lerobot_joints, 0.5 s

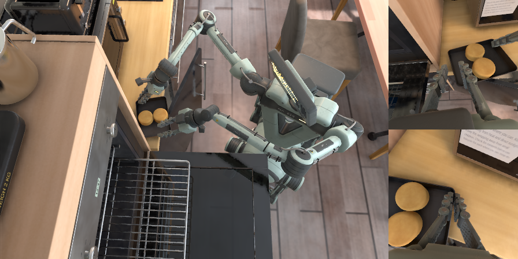R joints 65 117 -46 120 -98 83 -123, 375 -598 938, 39 -42 -82, -75 -66 -2, 3. L joints 119 -19 -90 76 82 -49 57, 458 -420 983, 41 -66 -63, -81 -58 8, 30. Torso joints 227. Camera 779 -27 2104, -32 -23 -92, -54 84 -2
{"right_j1.pos": 65.2, "right_j2.pos": 117.1, "right_j3.pos": -46.1, "right_j4.pos": 120.1, "right_j5.pos": -97.8, "right_j6.pos": 82.6, "right_j7.pos": -122.6, "right_grip.pos": 3, "left_j1.pos": 118.8, "left_j2.pos": -18.9, "left_j3.pos": -90.4, "left_j4.pos": 75.6, "left_j5.pos": 81.7, "left_j6.pos": -48.8, "left_j7.pos": 56.5, "left_grip.pos": 26, "t1.pos": 227.0}

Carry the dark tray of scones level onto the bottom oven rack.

{"right_j1.pos": 64.7, "right_j2.pos": 116.8, "right_j3.pos": -45.8, "right_j4.pos": 120.4, "right_j5.pos": -98.6, "right_j6.pos": 83.3, "right_j7.pos": -122.6, "right_grip.pos": 0, "left_j1.pos": 115.2, "left_j2.pos": -19.2, "left_j3.pos": -93.1, "left_j4.pos": 79.4, "left_j5.pos": 74.0, "left_j6.pos": -48.2, "left_j7.pos": 63.8, "left_grip.pos": 0, "t1.pos": 227.2}
